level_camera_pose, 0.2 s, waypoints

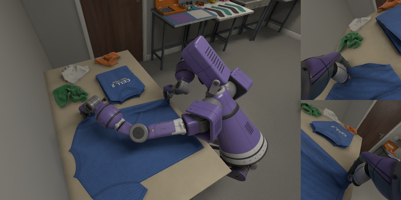R 126 835 804, -3 100 5, -48 -6 87, 0, tips 14 45 121, 19 59 125, 5 58 124, -12 54 122. L -370 876 684, -2 100 1, 83 2 -55, 0, tips 10 -52 119, 21 -56 125, 1 -60 128, -13 -51 122. Base. Camera 1697, 1 73 69, 100 -2 0
R531709451497600505452494587000t500500500i500500500m500500500r500500500 L407719421498600501583502445000t500500500i500500500m500500500r500500500 B500500500

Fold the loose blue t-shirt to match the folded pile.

R532709451t506528484i501479491m500491496 L408719419498600501584502445000t509476486i499521490m503516492
